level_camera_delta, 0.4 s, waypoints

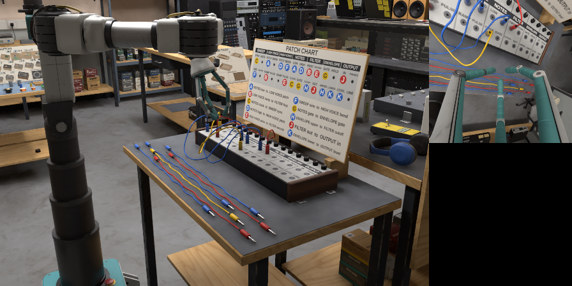R 5 393 1383, 31 93 -20, 29 -30 -91, 26, tips 0 -19 200, 17 10 199, -17 10 200. Base. Camera 607, -1 34 94, 100 2 0

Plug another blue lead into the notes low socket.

R532533345493548475501t500500500i500500501m499500500 B500500500
